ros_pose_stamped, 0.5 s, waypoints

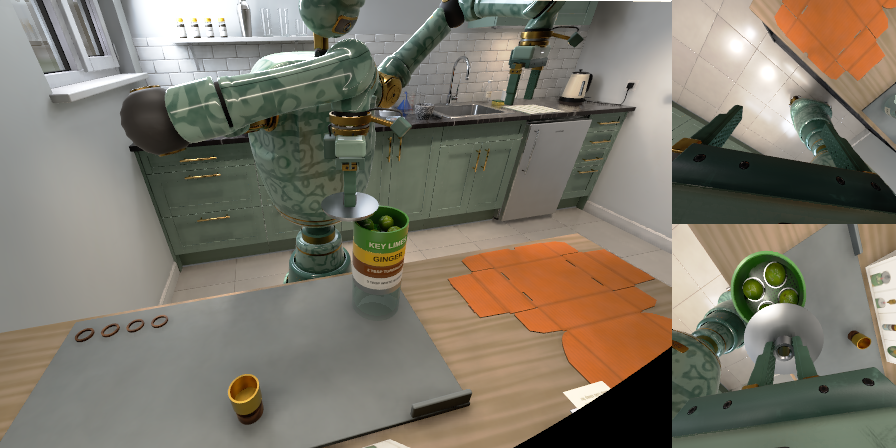R 398 -206 1117, 0 0 -100, 74 -67 0, 25. L 424 392 1232, 0 0 -100, 0 -100 0, 110. Base. Camera 781 -557 1366, -66 55 -51, 64 77 -2
right_pose: {position: {x: 0.3981, y: -0.2064, z: 1.1171}, orientation: {x: -0.913, y: -0.407, z: 0.001, w: 0.001}}
right_gripper: {position: 0.0247}
left_pose: {position: {x: 0.4242, y: 0.3924, z: 1.2316}, orientation: {x: -1.000, y: 0.000, z: -0.001, w: 0.002}}
left_gripper: {position: 0.1100}
base: {forward: 0.0000, left: 0.0000, turn_left: 0.000}

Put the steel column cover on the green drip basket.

right_pose: {position: {x: 0.4127, y: -0.1797, z: 1.1214}, orientation: {x: -0.906, y: -0.423, z: -0.004, w: 0.004}}
right_gripper: {position: 0.0141}
left_pose: {position: {x: 0.4238, y: 0.3923, z: 1.2319}, orientation: {x: -1.000, y: 0.000, z: -0.001, w: 0.001}}
base: {forward: 0.0001, left: 0.0001, turn_left: 0.000}
